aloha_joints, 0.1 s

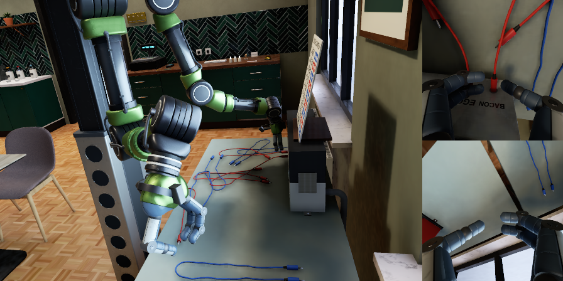R joints 45 -3 120 -34 -95 -114, 321 -537 298, 15 -6 -99, 47 88 2, 24, tips 0 -21 129, 12 20 130, -12 20 131. L joints 26 9 66 -32 -56 -103, 482 450 55, 11 -11 -99, 5 99 -10, 25, tips 0 21 130, 12 -20 130, -12 -20 130. Torso joints 811. Base. Camera 512 -962 679, -24 90 -36, 97 21 -11
[0.457, 0.151, 1.159, -0.566, -0.986, -1.792, 0.19, 0.000, 0.021, 0.130, 0.012, -0.020, 0.130, -0.012, -0.020, 0.130, 0.792, -0.056, 2.103, -0.598, -1.652, -1.989, 0.19, 0.000, -0.021, 0.129, 0.012, 0.020, 0.130, -0.012, 0.020, 0.131, 0.811, 0.000, 0.000, 0.000]

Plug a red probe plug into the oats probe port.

[0.441, 0.015, 1.374, -0.524, -1.027, -1.894, 0.19, 0.000, 0.022, 0.130, 0.012, -0.020, 0.130, -0.012, -0.020, 0.130, 0.792, -0.056, 2.103, -0.597, -1.652, -1.989, 0.20, 0.000, -0.021, 0.130, 0.012, 0.020, 0.131, -0.012, 0.020, 0.131, 0.811, 0.000, 0.000, 0.000]
